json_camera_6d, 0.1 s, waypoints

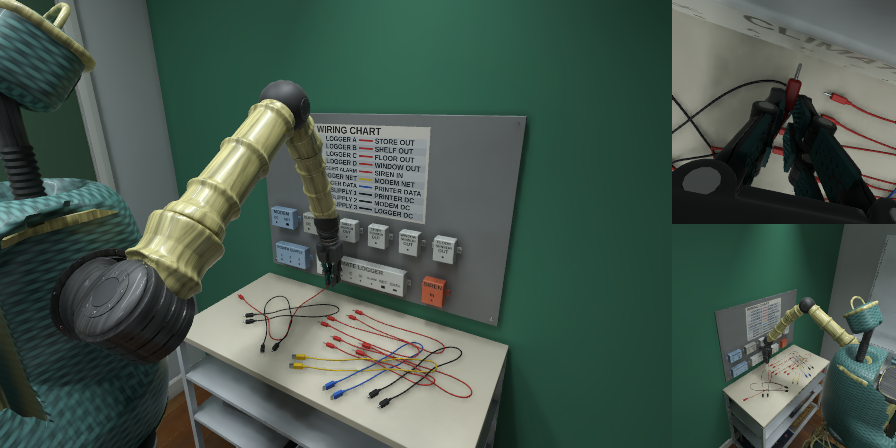R -11 196 1354, 8 90 42, 85 16 -51, 11. Camera 766, -2 -94 -34
{"arm": {"position": [-0.011, 0.196, 1.354], "rotation": [0.527, -0.396, 0.752, 0.846, 0.157, -0.510], "gripper": 0.011}}

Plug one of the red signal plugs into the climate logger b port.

{"arm": {"position": [-0.006, 0.193, 1.363], "rotation": [0.526, -0.398, 0.751, 0.846, 0.158, -0.509], "gripper": 0.000}}
